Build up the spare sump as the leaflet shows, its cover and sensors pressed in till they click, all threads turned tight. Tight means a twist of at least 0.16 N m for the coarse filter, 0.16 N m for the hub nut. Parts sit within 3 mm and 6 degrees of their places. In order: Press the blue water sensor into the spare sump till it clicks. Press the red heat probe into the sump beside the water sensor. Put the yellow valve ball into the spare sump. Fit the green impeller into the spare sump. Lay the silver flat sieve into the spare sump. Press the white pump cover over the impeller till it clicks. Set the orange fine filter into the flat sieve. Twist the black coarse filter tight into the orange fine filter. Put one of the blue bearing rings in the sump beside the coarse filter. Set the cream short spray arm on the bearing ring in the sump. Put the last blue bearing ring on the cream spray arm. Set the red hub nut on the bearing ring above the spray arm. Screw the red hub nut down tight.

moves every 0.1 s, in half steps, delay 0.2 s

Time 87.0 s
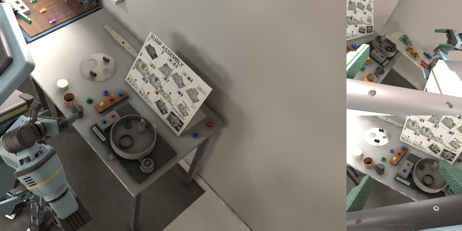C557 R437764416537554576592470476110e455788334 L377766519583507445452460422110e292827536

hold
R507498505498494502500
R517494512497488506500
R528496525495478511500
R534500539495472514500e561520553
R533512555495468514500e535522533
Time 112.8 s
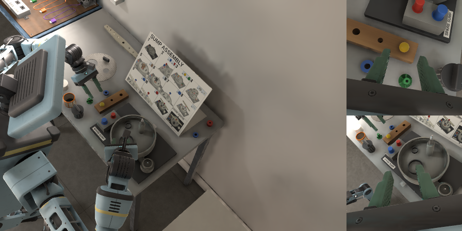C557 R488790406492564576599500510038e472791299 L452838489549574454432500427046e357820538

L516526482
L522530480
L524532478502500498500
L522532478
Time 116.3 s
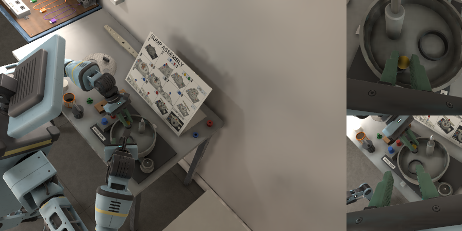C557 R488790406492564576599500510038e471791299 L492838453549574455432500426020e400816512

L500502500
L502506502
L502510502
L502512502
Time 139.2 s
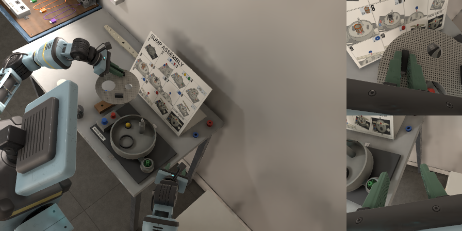C557 R544810384525565572595500467052e512797273 L484803491576565501501500400011e374801491

B487467500
B488470500
B489473500
B490477499
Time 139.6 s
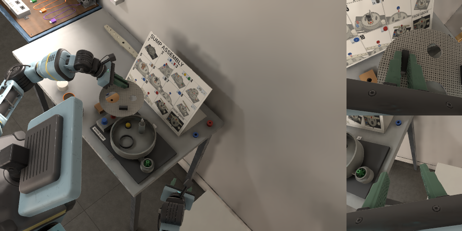C557 R549810370525565572595500467052e517797258 L489802477576565501501500400011e379801477

B492480499
B494483500
B495487500
B496491500
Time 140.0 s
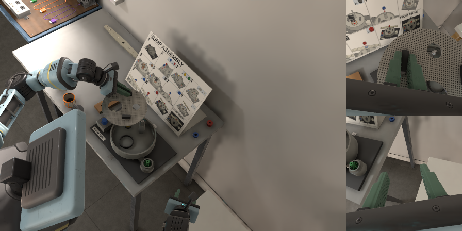C557 R552810360525565572594500467052e520797249 L492802467576565501501500400011e382801467

hold
hold
hold
hold
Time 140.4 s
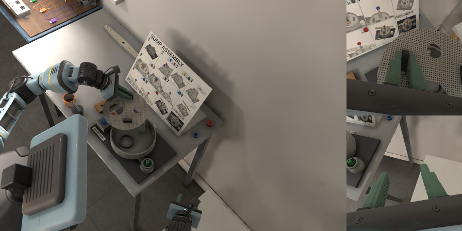C557 R553810358525565572594500467052e521797247 L493803465576565501501500400011e383801465

hold
hold
hold
L500502498500498500500
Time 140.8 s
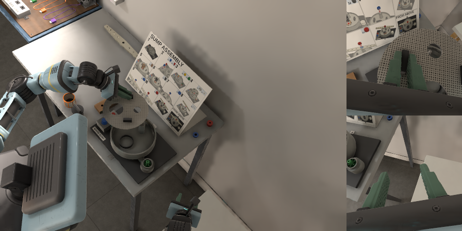C557 R553810358525565572594500467052e521797247 L493802465576565501501500400011e383801465

L501514490500486502500
L502524478498470502500
L501518466498454502500
L496506456500444500500
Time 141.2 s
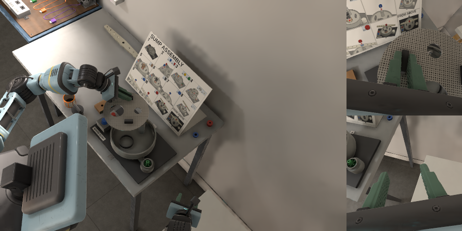C557 R553810358525565572594499467052e521797247 L493806463575566509512500401011e383802465

L486502455500438498500
L478506460500438498500
L480518476498450498500
L485528489498464498500
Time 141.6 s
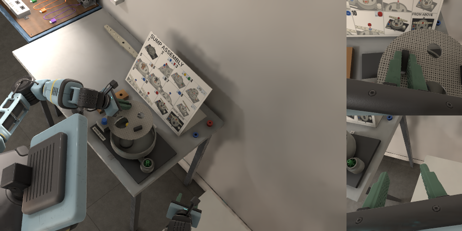C557 R553810358525565572594499467052e521797247 L490807454564566540552501415011e391800463

L490524497498480500500
hold
L500500500500500500500
hold
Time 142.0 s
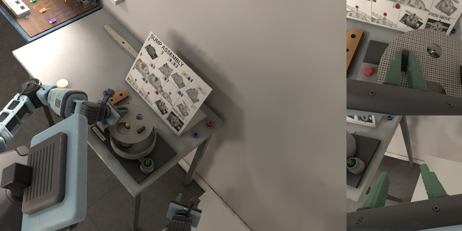C557 R553810358525565572594499467052e521797247 L488811453557566550566500425011e395802462

hold
L506504499
L512512499500498500500
L514522499
L512530501
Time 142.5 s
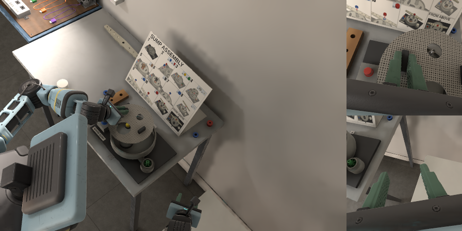C557 R553810358525565572594499467052e521797247 L490813453556566550566500425011e396802461

L506538501
L502542500
L500536500
L500526500
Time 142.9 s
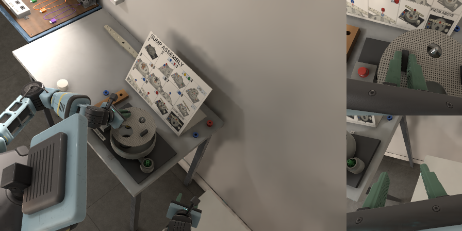C557 R553810358525565572594499467052e521797247 L491821453556566550567500425011e396806460

hold
hold
L500500500
L500500500
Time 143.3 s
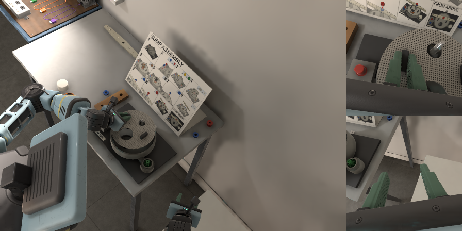C557 R553810358525565572594500467052e521797247 L491824453556566550566500425011e396808460

hold
L500504500500498500500
L500508500
L500510500
L500510500
L500510500
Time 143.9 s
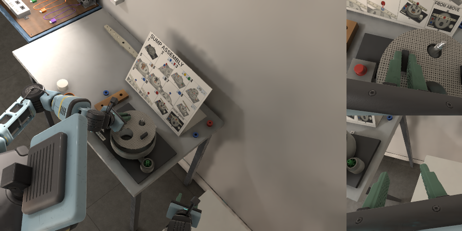C557 R553810358525565572594500467052e521797247 L491825453556566551567500426011e396809460

L500510500
L500510500
L500512500e494500503
L498510500
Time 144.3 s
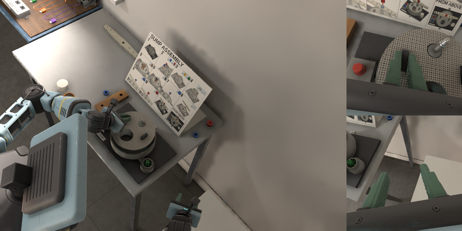C557 R553810358525565572594500467052e521797247 L491827453556566551567500426011e396810460

L500508500
L500510498
L500512498
L500512500
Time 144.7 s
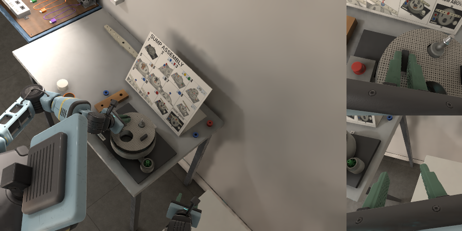C557 R553810358525565572594499467052e521797247 L491830453556566551567500426011e395810460

L500510500
L500510500
L500510500
L500510500
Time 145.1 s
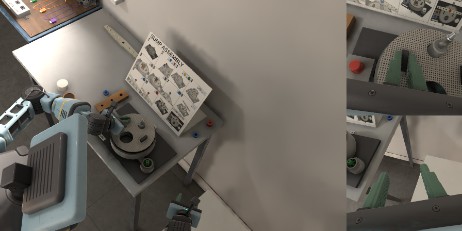C557 R553810358525565572594500467052e521797247 L491832453556566551567500426011e395812460

L500510500
L500510500
L500510500
L500510500
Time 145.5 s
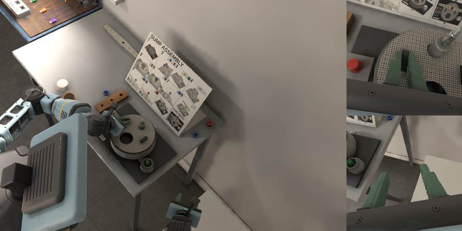C557 R553810358525565572594500467052e521797247 L491835453556566551567500426011e394813460

L500510500
L500510500
L500510500
hold
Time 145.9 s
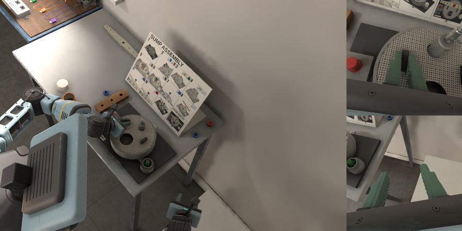C557 R553810358525565572594500467052e521797247 L491837453556566551567500426011e394814460

L500504500
hold
hold
L500500500500500500500
hold
